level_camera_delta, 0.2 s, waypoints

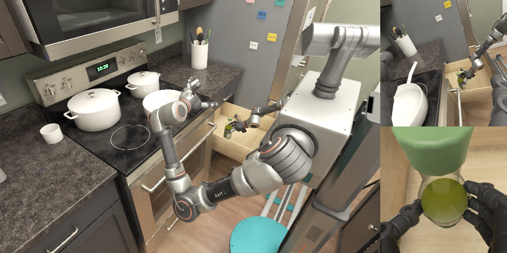R 306 1069 1318, -62 65 44, 58 0 82, 54, tips 0 -34 145, 23 34 147, 0 37 146, -23 34 147. L 51 471 823, 46 16 87, 77 42 -49, 126, tips 0 76 145, 23 -74 147, 0 -74 147, -23 -74 147. Base. Camera 1657, 0 62 78, 100 0 0

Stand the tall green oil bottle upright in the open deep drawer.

R500506501500500500486t500520495i500488498m500491499r500488498 L500500499
